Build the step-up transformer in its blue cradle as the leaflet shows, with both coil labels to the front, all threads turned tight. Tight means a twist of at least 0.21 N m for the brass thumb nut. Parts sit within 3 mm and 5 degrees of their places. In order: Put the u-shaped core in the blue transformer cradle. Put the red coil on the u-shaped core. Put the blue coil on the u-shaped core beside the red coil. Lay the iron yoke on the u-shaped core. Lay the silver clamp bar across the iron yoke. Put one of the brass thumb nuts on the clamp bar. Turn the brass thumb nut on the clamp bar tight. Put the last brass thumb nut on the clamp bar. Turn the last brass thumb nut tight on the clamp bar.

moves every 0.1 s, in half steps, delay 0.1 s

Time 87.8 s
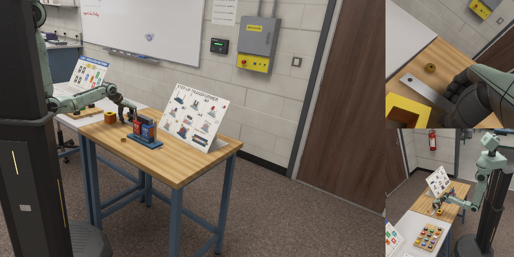C524 R408666647499600500570500571029t519530649i531579650m508579650r486548580e334615557

Rt500505500i500495500
Rt500506500i500495500
Rt500502500i500499500m500499500
Rt501513497i499495498m500494498r500500498
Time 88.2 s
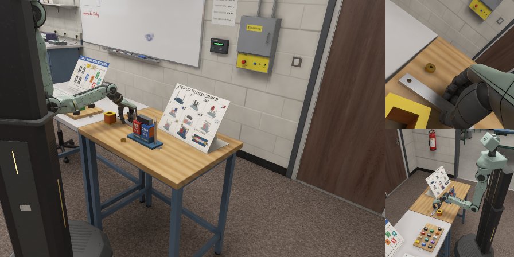C524 R408666647499600500570500571024t520533650i531575651m508577650r486548580e335615557

Rt502523492i498490496m500489495r500500496
Rt503531489i498486495m499487494
Ri498486495r500500496
R502500501i498485495m499487495r500500497
